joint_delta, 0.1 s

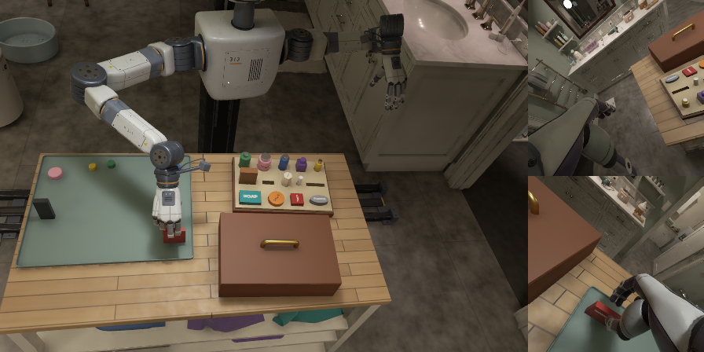R joints 109 63 -113 100 66 -59 58, 613 -359 95, 1 0 -100, 98 -21 1, 24, tips 15 27 124, 24 67 125, 6 67 126, -10 40 66, -21 39 59. L joints 94 88 -49 121 93 -97 33, 400 391 299, 0 0 -100, -100 0 0, 96, tips 15 12 123, 21 -106 124, 4 -106 125, -13 -107 122, -28 -104 102. Torso joints 621. Base. Camera 1244 -475 1153, -55 32 -77, 33 93 15

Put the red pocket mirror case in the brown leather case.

R485499493501482515515499t500501500i500498500m500497500r500500500l500500500 B500500500
